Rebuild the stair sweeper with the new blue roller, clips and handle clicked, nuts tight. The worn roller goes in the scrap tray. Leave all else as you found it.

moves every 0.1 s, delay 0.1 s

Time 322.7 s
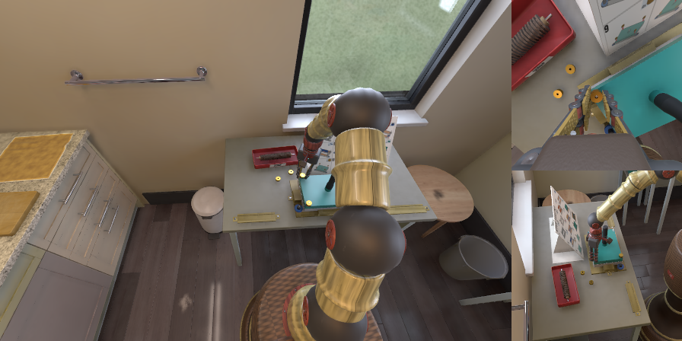C553 R558715405500600500580500440023e550568333

R498499499500551500500
R499499500500551501500
R499499500501551500500
R499499500501551500500
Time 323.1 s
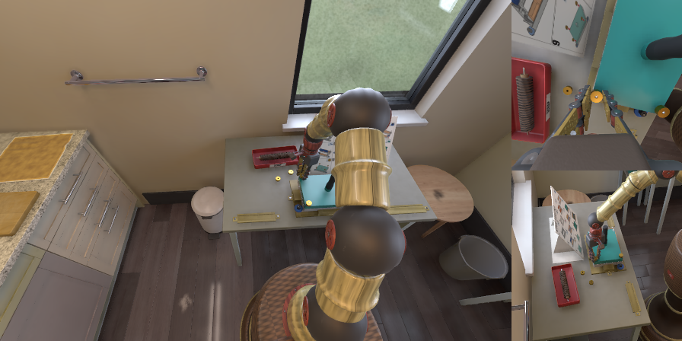C553 R558715405501600500517500401023e550569333

R498499500501551500500
R499499500501551500500
R499499500501551500500
R499499500501551500500
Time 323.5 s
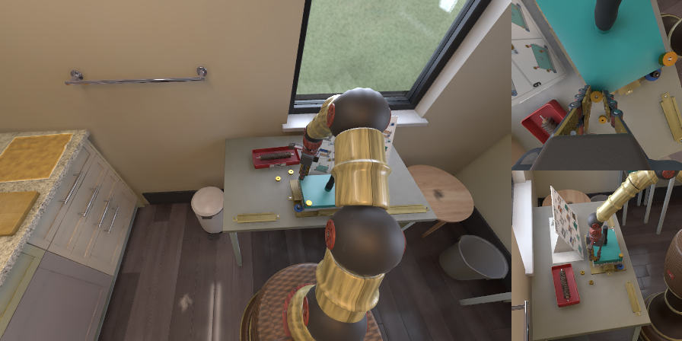C553 R558715405501600499444500417023e550569333

R499499500501551500510
R499499500501551500500
R499499500501548500500
R500498500501530500500
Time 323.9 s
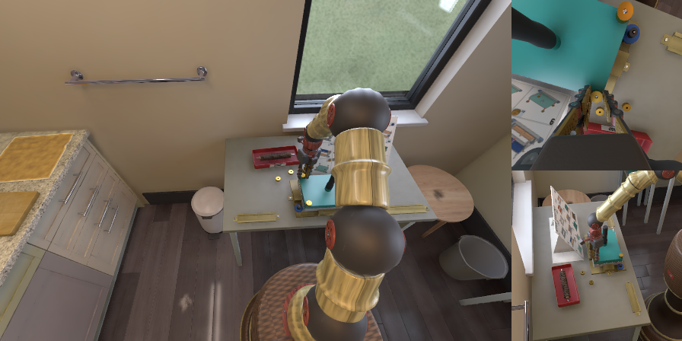C553 R558715405500600499403500477028e550569333

R500498498500507500500
R500498498500479500500
R499498498500456500500
R499498499501446500500
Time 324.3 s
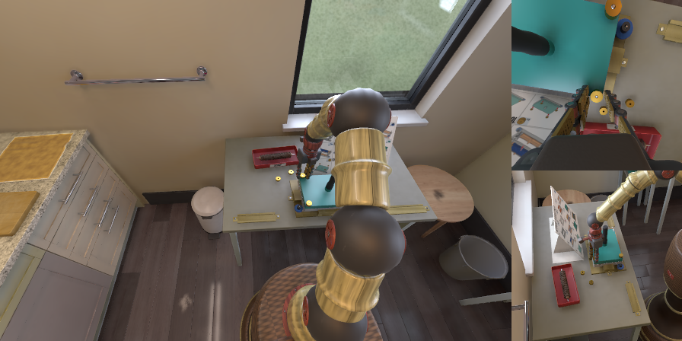C553 R558715405500600499411500455033e550569333

R499498499500445500500
R500498499500445500500
R500498499500444500500
R500498498500444500500
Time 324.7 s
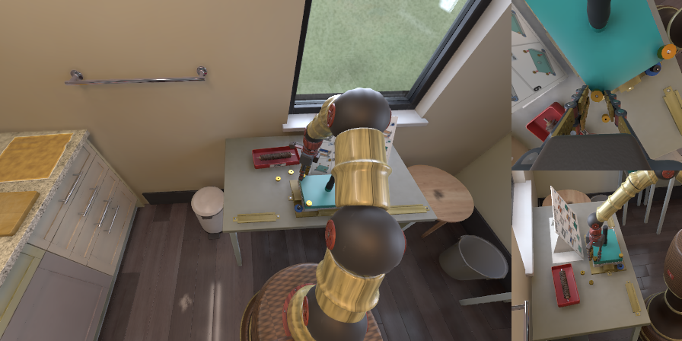C553 R558715405500600500473500404033e551569333

R499498498500445500500
R499498499500445500500
R500499499500445500500
R500499499500445500500
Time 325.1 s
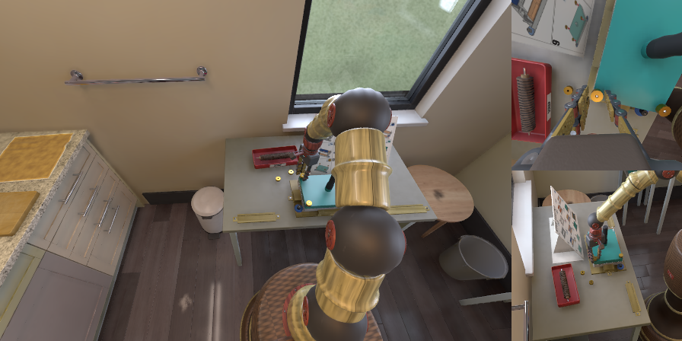C553 R558715405500600500553500415033e551569333

R500498499500445500500
R499498499500444500500
R499498499500444500500
R500498499500445500500
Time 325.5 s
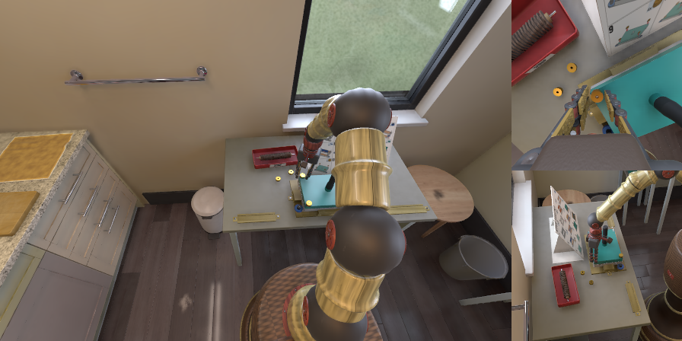C553 R558715405500600500598500482033e551569333

R500498499501445500500
R500499499501445500500
R499499498500445499500
R499498499500444499500
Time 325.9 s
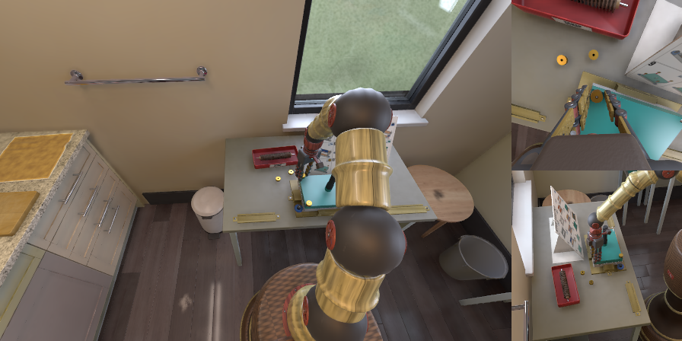C553 R558715405500600500580500559033e551569333

R499498499500444500500
R500498499500445500500
R500498498500445500500
R500498499500445500500
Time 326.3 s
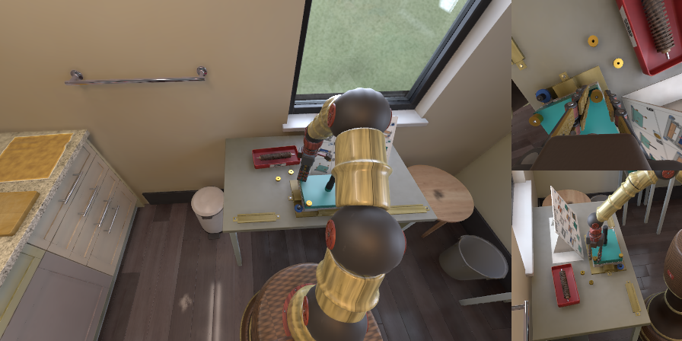C553 R558715405500600500510500599033e551569333

R499498499500445500500
R499498499500444500500
R499498499500444500487
R500498499501445500500
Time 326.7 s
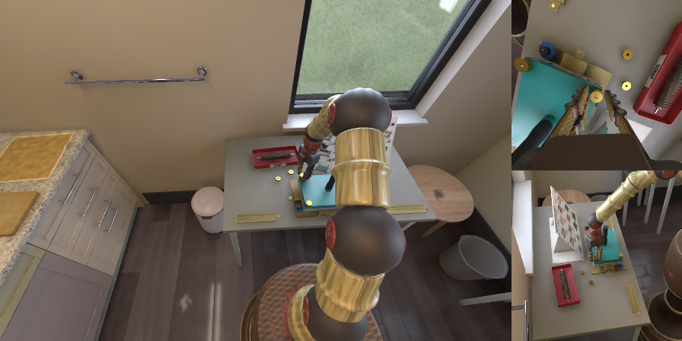C553 R558715405500600499433500574033e551569333

R500498499501449500500
R500498498500468500500
R499499498500488500500
hold
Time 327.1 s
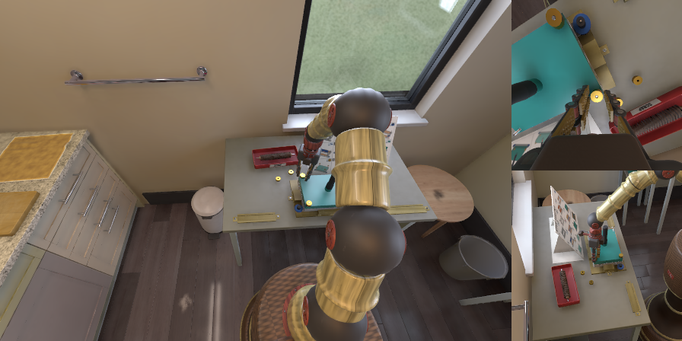C553 R558715405500600500406500534025e551569333

hold
R500498499500500500493
hold
hold
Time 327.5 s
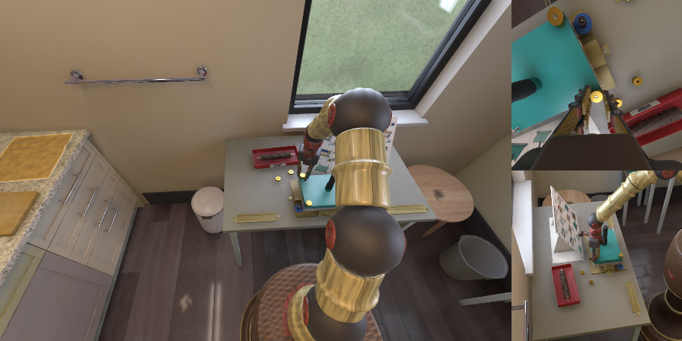C553 R558715405500600500406500534023e551569333

hold
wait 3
R500498499500523500500
R500498499500546500500
R500498499500555500500
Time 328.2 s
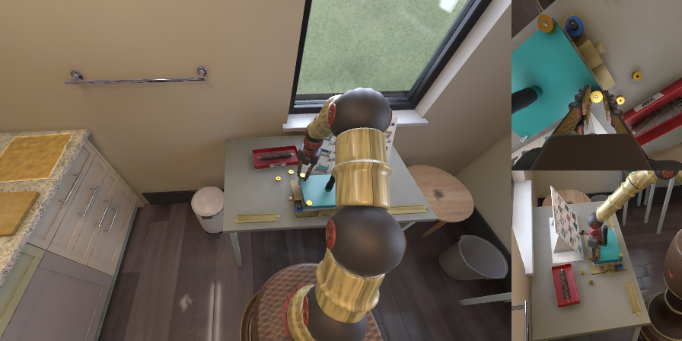C553 R558715405499600500422500563023e551569333

R500498499500555500500
R500498499500556500500
R500498499500556500500
R500498498500555500500
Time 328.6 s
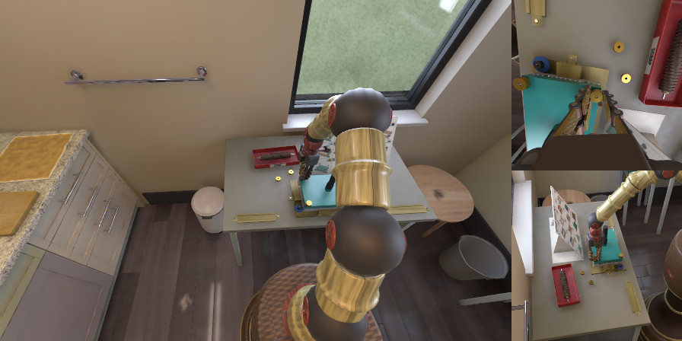C553 R558715405500600500494500600023e551569333

R500498498500555500500
R500498498500555500500
R500498499500556500500
R500498499500556500500
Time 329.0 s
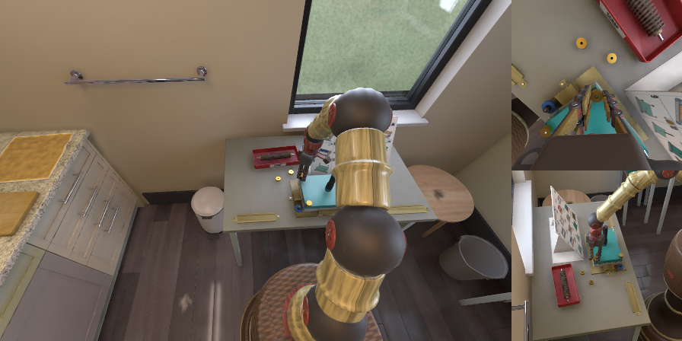C553 R559715405500600500569500572023e551569333

R500498499500555500500
R499498499500555500500
R499498499500556500500
R499498499501556500500
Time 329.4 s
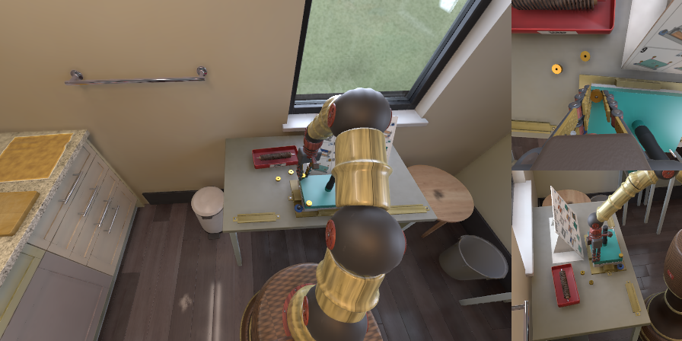C553 R558715405500600500600500498023e551569333

R499498499501555500500
R500498499500555500500
R500498499500555501500
R500498499501556500500
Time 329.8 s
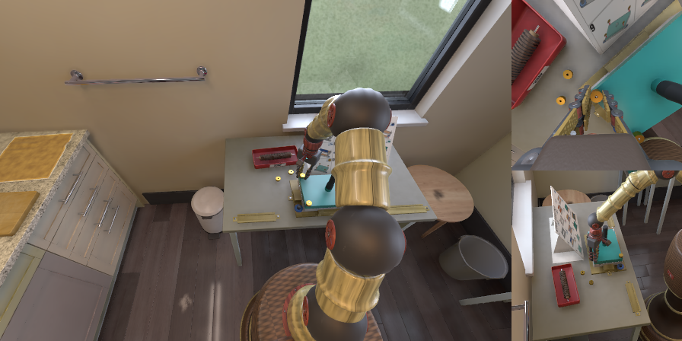C553 R559715405500600500566500425023e551569333

R500498499501556500500
R499498499501555500500
R500498500501555500500
R500498500500555500500
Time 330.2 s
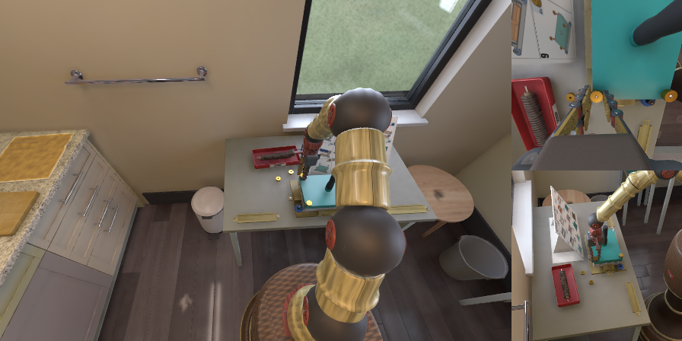C553 R558715405500600500489500401023e551569333

R500498500500556500500
R500498499501556500500
R500498499501555500510
R500498499500555500500
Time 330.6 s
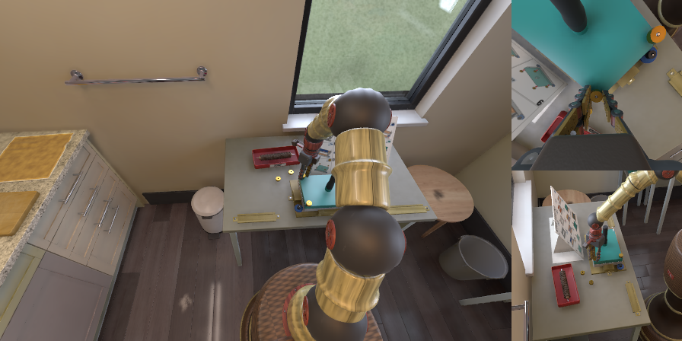C553 R558715405500600500420500441023e551569333

R500498499500552500500
R500498499500533499500
R500498499500508499500
R500498499500479500500
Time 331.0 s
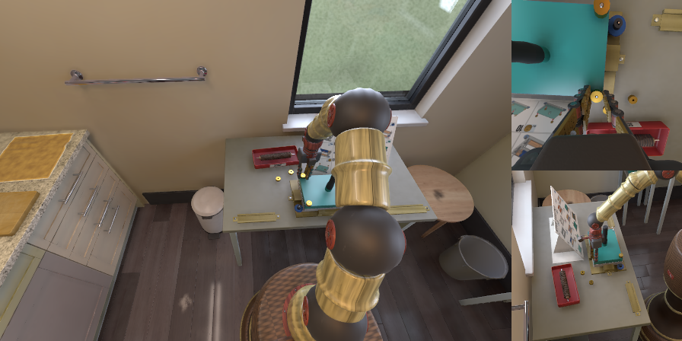C553 R558715405500600500401500485031e551569333

R500498499500456500500
R499498499500446500500
R499498498500444500500
R499498498500445500500
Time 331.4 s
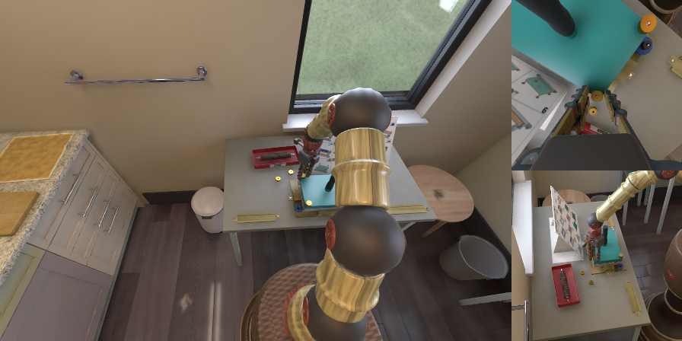C553 R558715405500600500437500423033e551569333

R500498499500445500500
R500499499500445500500
R500499499500444500500
R499499498500444500500
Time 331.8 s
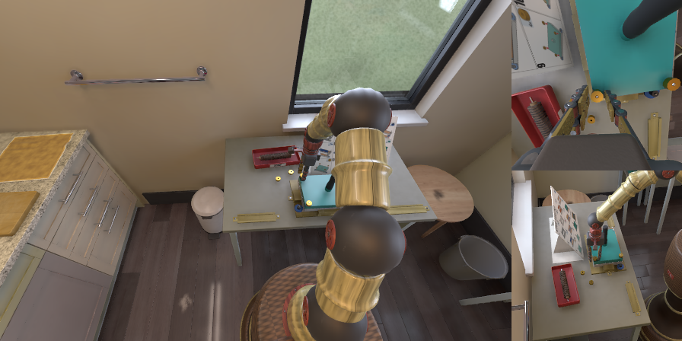C553 R559715405500600500514500401033e551569333

R499498498500445500500
R499498499500445500500
R500498499500445500500
R500498499500445500500
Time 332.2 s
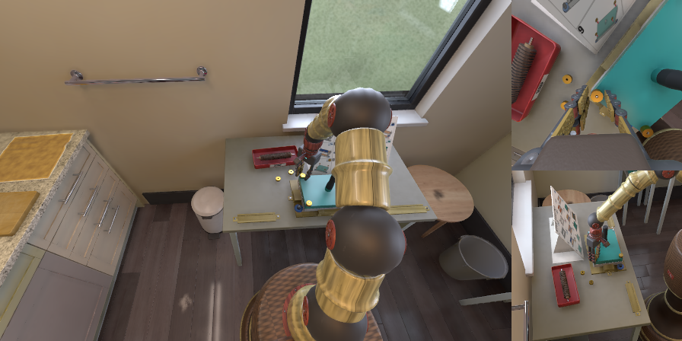C553 R558715405500600500582500443033e551569333

R500498499500445500500
R499498499500444500500
R499499499500444500500
R500498499500445500500
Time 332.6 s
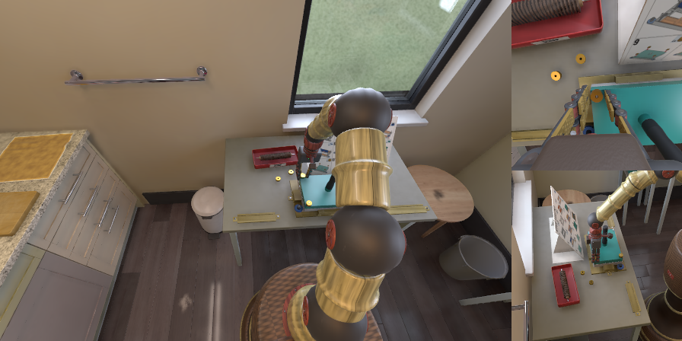C553 R558715405499600500597501523033e551569333

R500498499501445500500
R500498499501445500500
R499498498500445499500
R499498498500444499500
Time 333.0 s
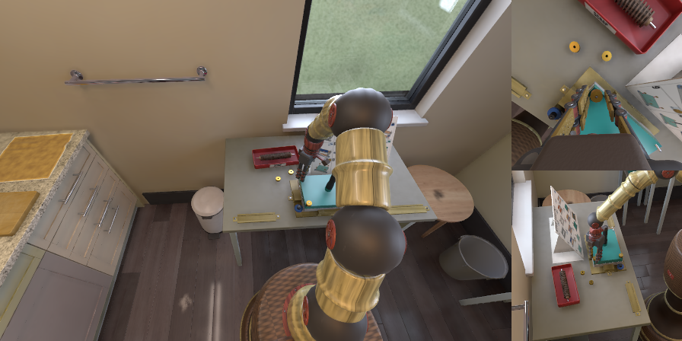C553 R558715405500600500550500587033e551569333

R499498499500444500500
R500499499500445500500
R500499499500445500500
R499498499500445500500
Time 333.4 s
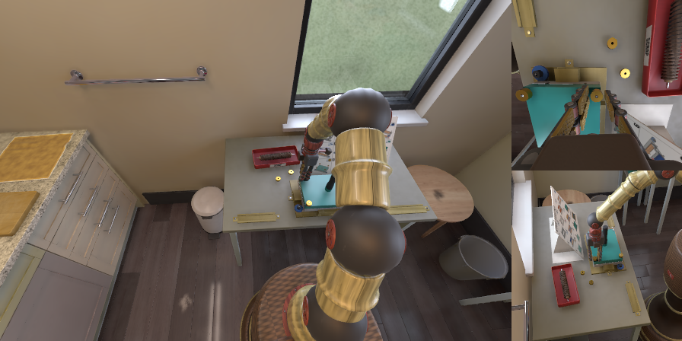C553 R559715405500600499469501595033e551569333

R499497499500445500486
R499498499501444500500
R500498499501448500500
R500498498500468500500
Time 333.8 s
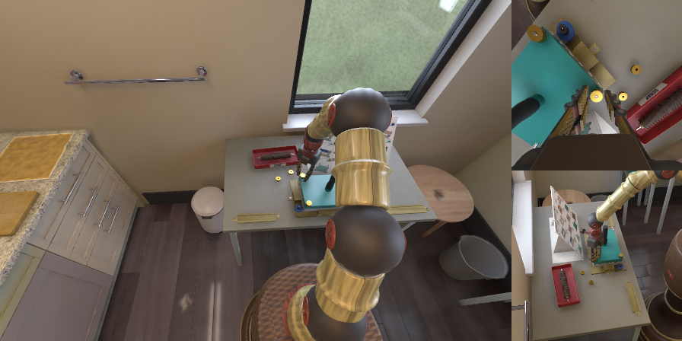C553 R558715405500600500410500543033e551569333

R500498498500489500500
R499499499500498500500
hold
hold
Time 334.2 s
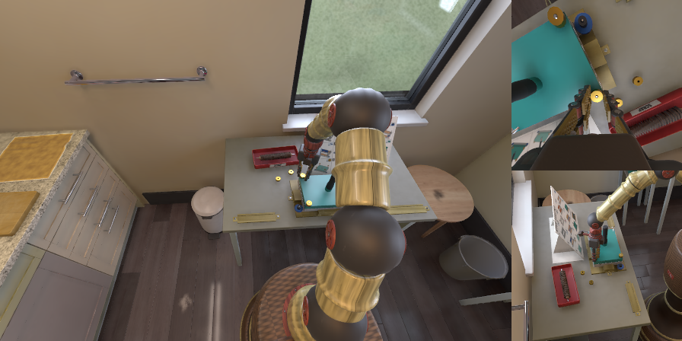C553 R558715405500600500406500534024e551569333

hold
R499499499500523500494
R499499499500546500500
R499499499500555500500
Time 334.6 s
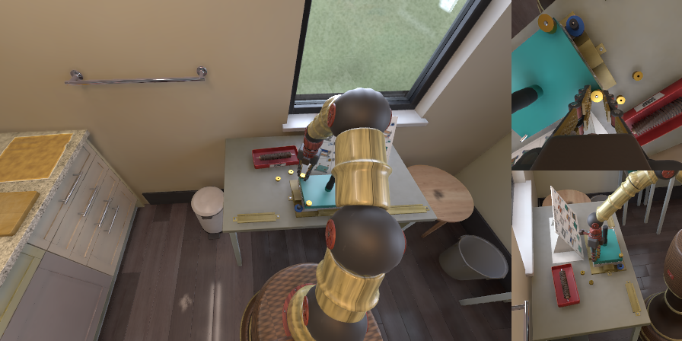C553 R558715405500600500422500563023e551569333

R499499499500556500500
R499499499500556500500
R499498499500555500500
R499499499500555500500
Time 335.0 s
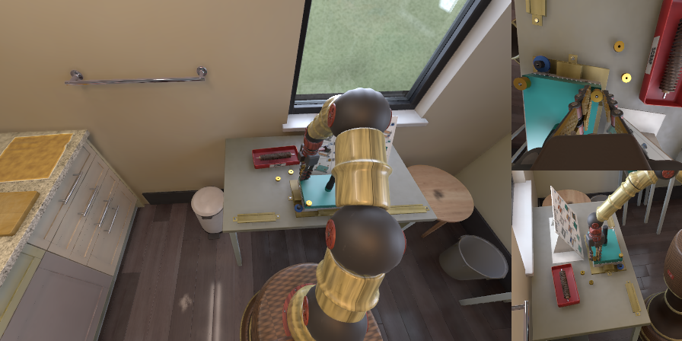C553 R558715405500600500493500600023e551569333

R499499499500555500500
R499498499500555500500
R499498499500556500500
R499498499500556500500
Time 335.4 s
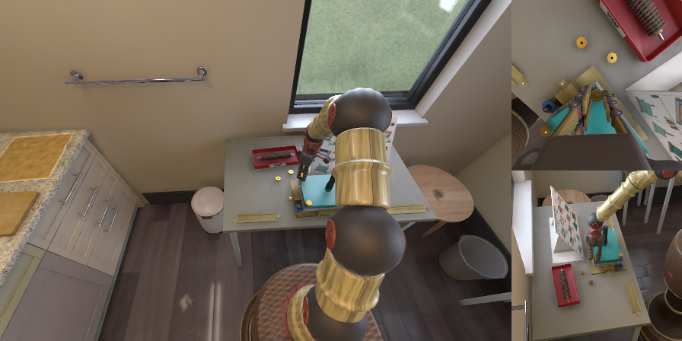C553 R558715405500600500569500572023e551569333

R499498499500555500500
R499498499501555500500
R499498499501556500500
R499498499500556500500
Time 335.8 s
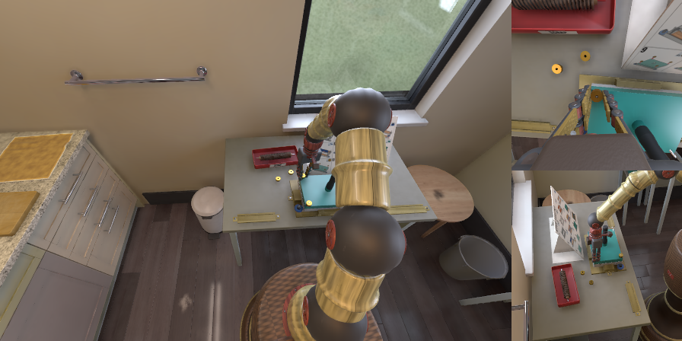C553 R558715405500600500600500498023e551569333

R499498499500555500500
R499498499500555500500
R499498499501556500500
R499498499501556500500
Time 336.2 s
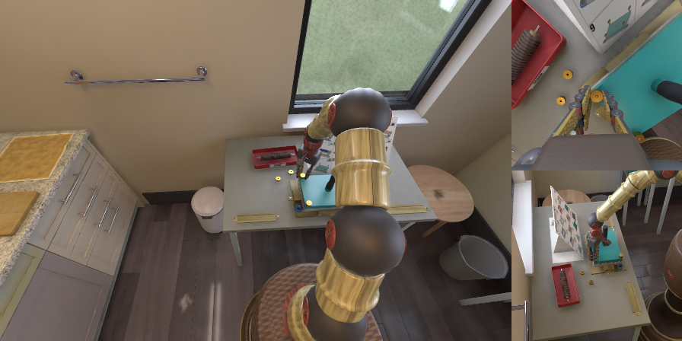C553 R558715405500600500566500425023e551569333

R499498499500555500500
R500498499500555500500
R500498499500555500500
R500498499500555500500
